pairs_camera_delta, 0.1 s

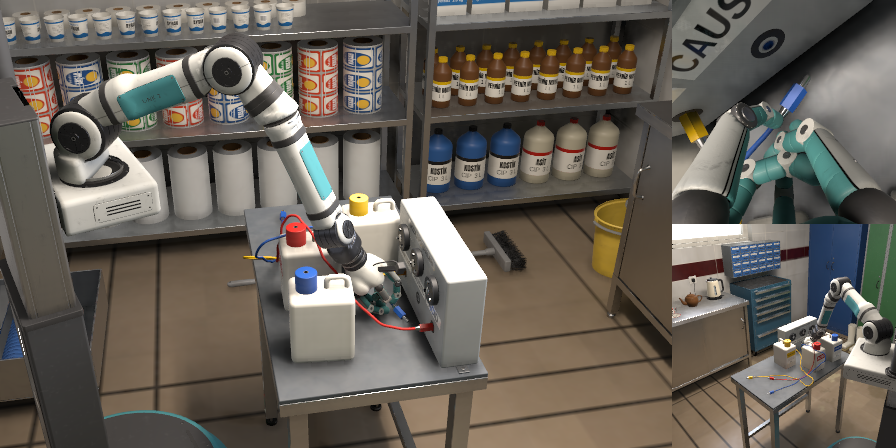R 115 183 1794, 48 67 57, -85 51 11, 12, tips 0 -15 143, -15 3 116, 12 7 147, -7 10 146, 21 8 90. Base. Camera 1071, -1 -87 -49

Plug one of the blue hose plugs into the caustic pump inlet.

position x=+0 y=+0 z=+0 grip=+12 thumb thumb_x=+0 thumb_y=-13 thumb_z=+0 index index_x=-2 index_y=+3 index_z=-4 middle middle_x=+2 middle_y=+10 middle_z=+0 ring ring_x=-1 ring_y=+1 ring_z=+1 little little_x=-1 little_y=-1 little_z=+3 | base forward=+0 left=+0 turn_left=+0.0
